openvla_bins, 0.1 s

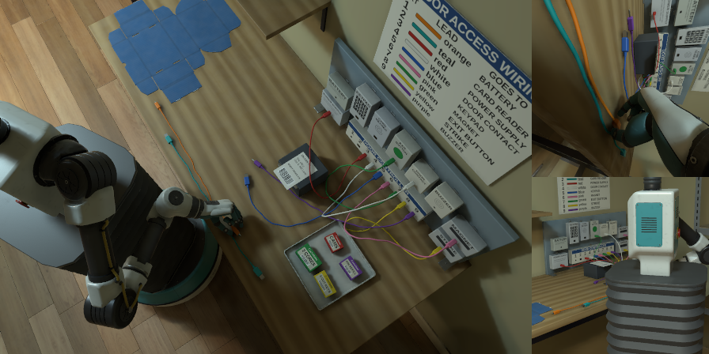R -98 158 1234, 45 78 44, 81 -57 18, 13, tips 13 28 125, 14 69 126, 6 44 73, -10 40 65, -21 38 58. Base. Camera 1216, -5 -36 -93

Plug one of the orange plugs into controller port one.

128 128 128 128 128 128 9 128 129 128 128 127 128 128 128 128 128 128 128 128 128 128 128 128 128
